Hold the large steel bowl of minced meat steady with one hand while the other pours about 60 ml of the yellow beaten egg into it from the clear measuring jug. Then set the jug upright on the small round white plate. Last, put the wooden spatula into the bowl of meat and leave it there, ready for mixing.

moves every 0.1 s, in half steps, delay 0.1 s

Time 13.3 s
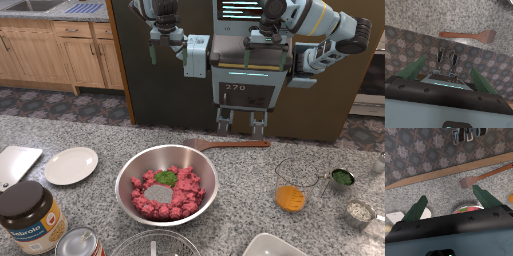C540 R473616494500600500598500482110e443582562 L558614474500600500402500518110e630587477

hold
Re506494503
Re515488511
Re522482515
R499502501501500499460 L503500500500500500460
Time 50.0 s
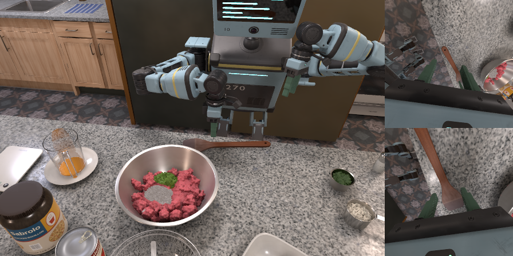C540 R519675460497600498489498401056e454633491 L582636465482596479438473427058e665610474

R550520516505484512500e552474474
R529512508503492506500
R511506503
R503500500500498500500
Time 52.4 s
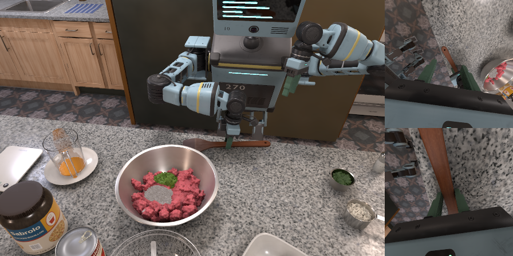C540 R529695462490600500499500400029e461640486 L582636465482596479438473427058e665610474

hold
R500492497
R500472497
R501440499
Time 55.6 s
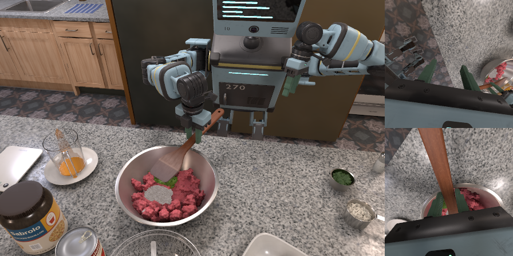C540 R491656425502600505583501444029e460624489 L582636465482596479438473427058e665609474

R464528454510478493500
R475538463512488495500
R486540475509494498500
R492536485504498499500
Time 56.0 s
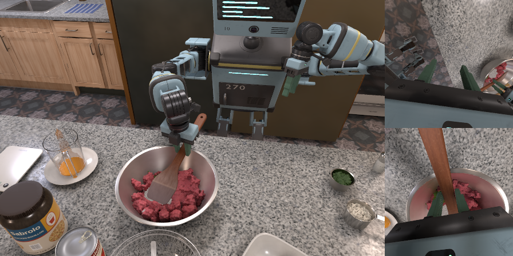C540 R484663416507599514590500457029e472627483 L582636465482596479438473427058e665609474

R496532493
R499524496
R500514497
hold
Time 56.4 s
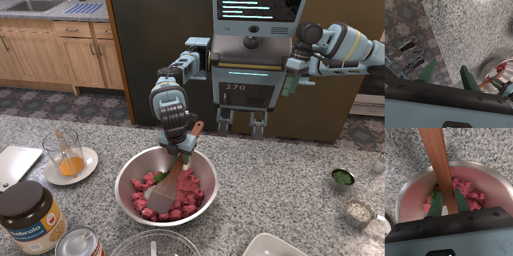C540 R483669415507599514590500457029e473629482 L582636465482596479438473427058e665609474

hold
hold
hold
hold
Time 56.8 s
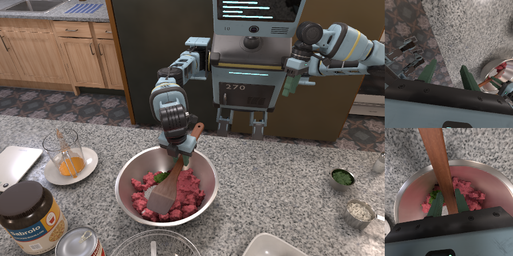C540 R483670414507599514590500457029e473630482 L582636465482596479438473427058e665609474

hold
hold
hold
hold
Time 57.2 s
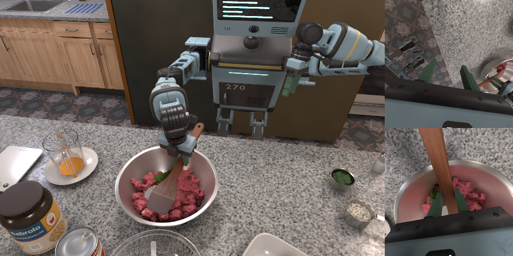C540 R483670414507599514590500457029e473630482 L582636465482596479438473427058e665609474

hold
hold
hold
hold
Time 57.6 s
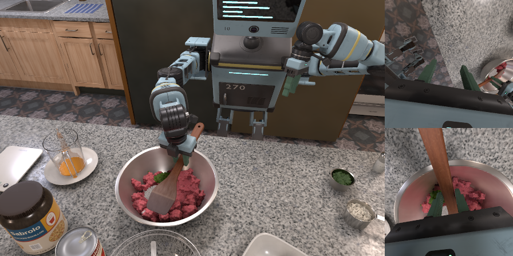C540 R483670414507599514590500457029e473630482 L582636465482596479438473427058e665609474

hold
hold
hold
hold
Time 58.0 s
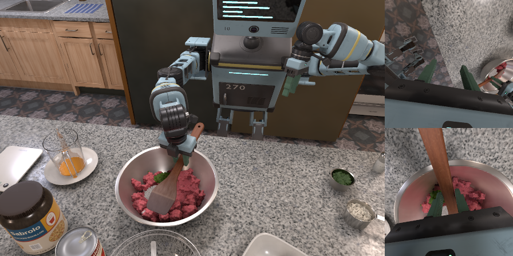C540 R483670414507599514590500457029e473630482 L582636465482596479438473427058e665609474

hold
hold
hold
hold
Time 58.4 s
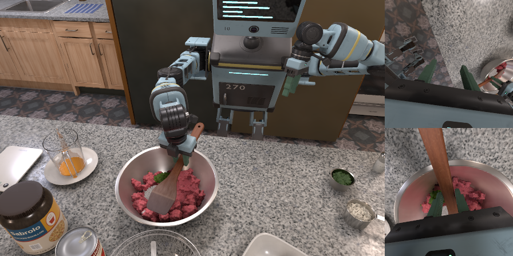C540 R483670414507599514590500457029e473630482 L582636465482596479438473427058e665609474

hold
hold
hold
hold
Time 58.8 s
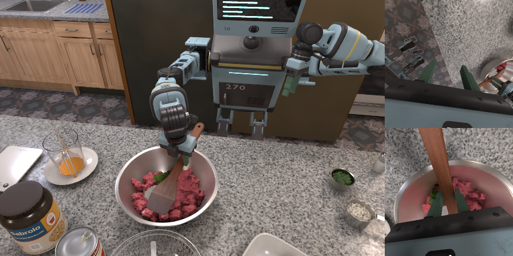C540 R483670414507599514590500457029e473630482 L582636465482596479438473427058e665609474

hold
hold
hold
hold
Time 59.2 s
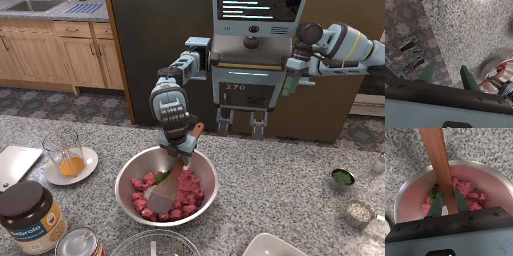C540 R483670414507599514590500457029e473630482 L582636465482596479438473427058e665609474

R500502503501500499523
hold
hold
hold
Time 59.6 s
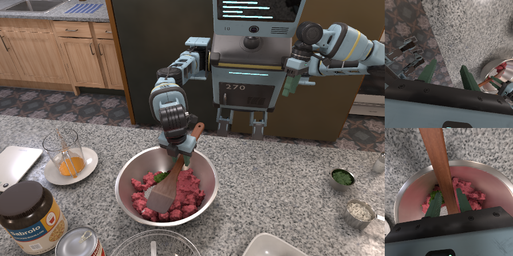C540 R483670415507599514590500457050e473630482 L582636465482596479438473427058e665609474

hold
hold
hold
R503488503499500501500
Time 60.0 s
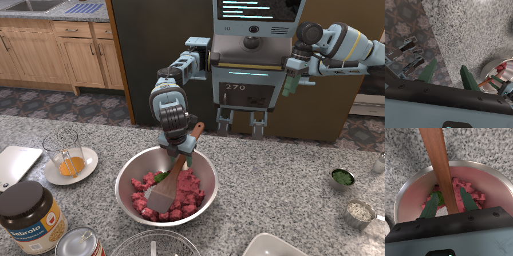C540 R483670415508599515590500457052e473630482 L582636465482596479438473427058e665609474

R505474509497500503500
R506458516493500504500
R506446522490500504500
R507436531486500502500
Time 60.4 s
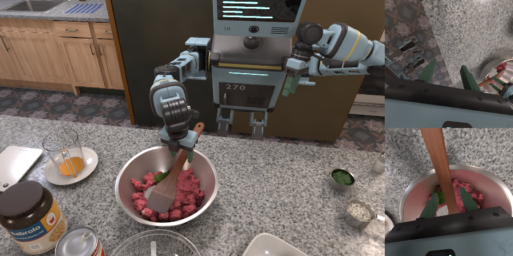C540 R484663417505599511590500457052e466626486 L582636465482596479438473427058e665609474

R505430544482500501500
R501428551477500499500e427456556
R500430554476500500500e433450564
R501442548480500499500e450466552
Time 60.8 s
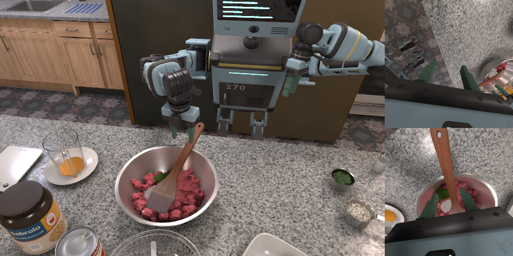C540 R485648427504600495590495457052e451617497 L582636465482596479438473427058e665610474

R500458533486500499500
R499476517493500498500
hold
hold
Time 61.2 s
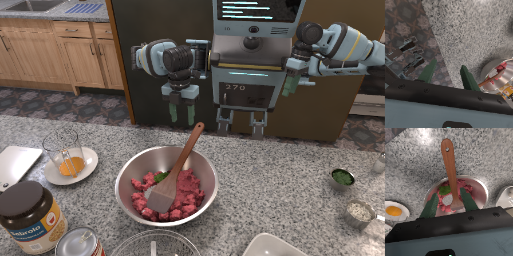C540 R485640433504599486590490458052e447615502 L582636465482596479438473427058e665610474

hold
hold
hold
R500500500
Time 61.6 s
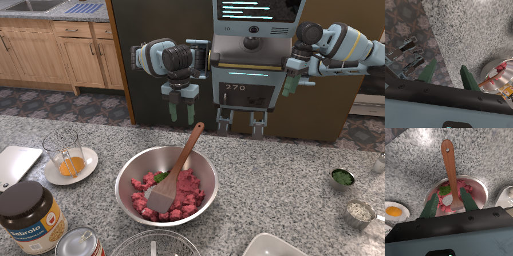C540 R485640433504599486590490458052e447615502 L582636465482596479438473427058e665610474

hold
hold
hold
hold
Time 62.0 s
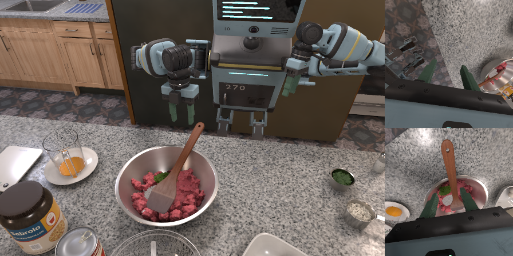C540 R485640433504599486590490458052e447615502 L582636465482596479438473427058e665610474

hold
hold
hold
hold
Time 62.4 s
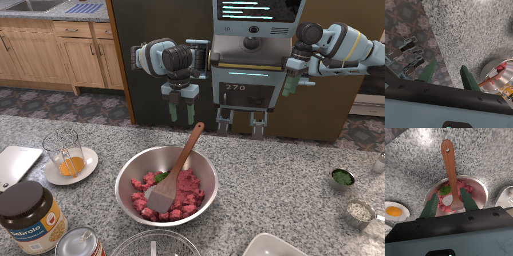C540 R485640433504599486590490458052e447615502 L582636465482596479438473427058e665610474

hold
hold
hold
hold
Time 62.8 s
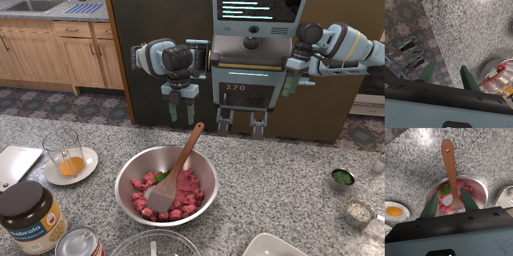C540 R485640433504599486590490458052e447615502 L582636465482596479438473427058e665610474

done
